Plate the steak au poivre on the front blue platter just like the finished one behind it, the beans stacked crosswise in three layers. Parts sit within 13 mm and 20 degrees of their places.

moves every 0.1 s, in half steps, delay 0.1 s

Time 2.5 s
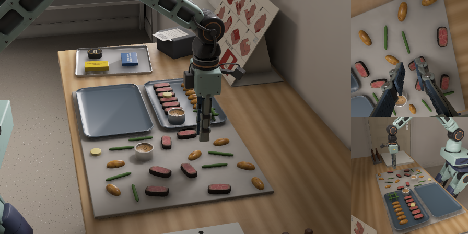C530 R521697562499600500517500401024e449582541

R535578505
R518566503500498497500
R507538502500498497500
hold
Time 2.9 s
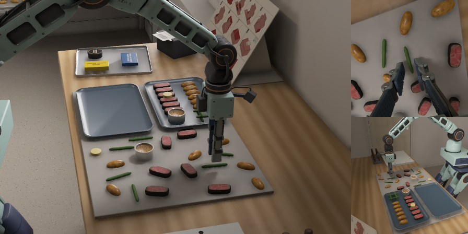C530 R526711563500600500519500402024e456592543

hold
hold
R500512500
R498524501500502500500
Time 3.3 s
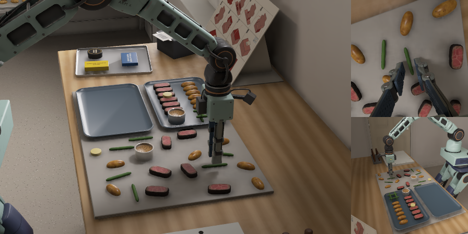C530 R526711563500600500519500402024e456592543

R498528501
R500520500
R500512500
R500508500
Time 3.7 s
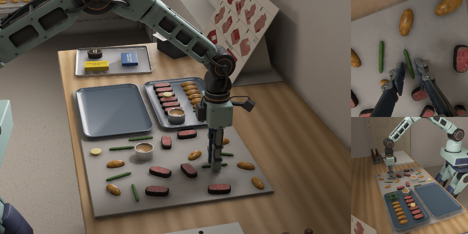C530 R526716564500600500519500402024e458595544

hold
hold
R500500500500500500485
hold
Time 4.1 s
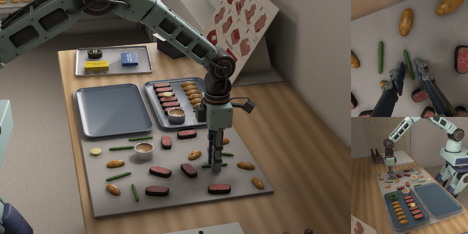C530 R526716564500600500519500402018e458595544

hold
hold
R500500500500500500497
hold
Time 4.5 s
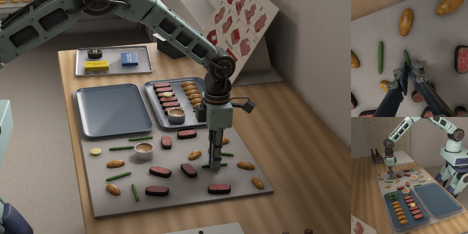C530 R526716564500600500519500402009e458595544

hold
R498482501500504500500
R495466507500508500500
R482464519500518500500
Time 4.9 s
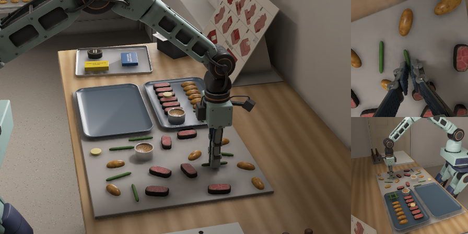C530 R526713564500600500516500401008e456593544

R468474531500530500500
R458484541500536500500
R454490545498536501500
R453496547500536503500
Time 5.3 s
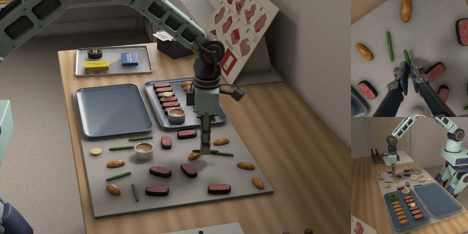C530 R517709572500600500491500400008e451586550

R455498546500538500500
R454500545500538500500
R452498546500536500500
R453500547501536502500
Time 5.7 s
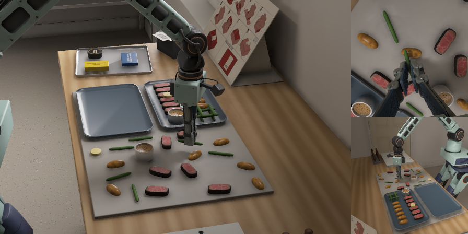C530 R506708584500600500461500408008e444582558

R454500545501536502500
R452500546500538500500
R454500545500538500500
R453500547500538500500
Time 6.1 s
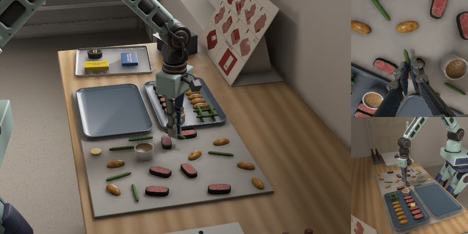C530 R496708593500600500436500423008e438580565

R453500547500536500500
R453500547500536500500
R452500546501538502500
R454500545501538502500
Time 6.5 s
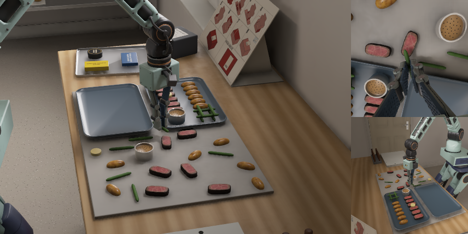C530 R486709604500600500417500444008e431578572

R453500547500538500500
R453500547498536501500
R454502545500536500500
R463504537500530500500
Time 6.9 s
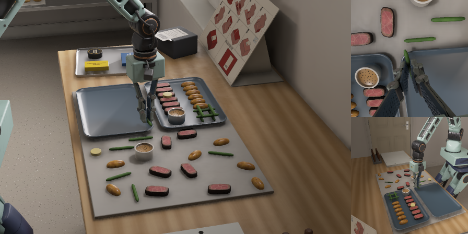C530 R477709612500600500406500465008e424578579

R470506529500524500500
R482504517501514502500
hold
R502500499500500500500
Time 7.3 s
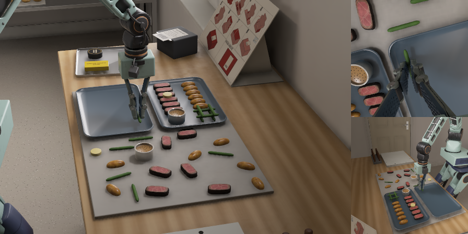C530 R473709616500600500403500477008e421578582

hold
R500502500
R500510500
R502522499
